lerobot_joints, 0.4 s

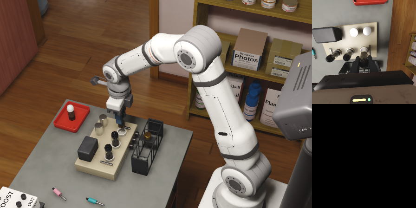R joints 14 24 111 0 46 -21, 531 -119 971, 0 1 -100, 11 -99 -1, 24. Torso joints 507. Base. Camera -14 794 2162, 28 -62 -73, -91 -41 0
{"j1.pos": 14.4, "j2.pos": 23.9, "j3.pos": 110.7, "j4.pos": 0.4, "j5.pos": 45.6, "j6.pos": -20.7, "grip.pos": 22, "t1.pos": 507.1, "forward.pos": 0.0, "left.pos": 0.0, "turn_left.pos": 0.0}

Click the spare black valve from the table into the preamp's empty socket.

{"j1.pos": 14.3, "j2.pos": 26.0, "j3.pos": 111.5, "j4.pos": 0.4, "j5.pos": 42.8, "j6.pos": -20.6, "grip.pos": 0, "t1.pos": 507.1, "forward.pos": 0.1, "left.pos": 0.0, "turn_left.pos": 0.0}
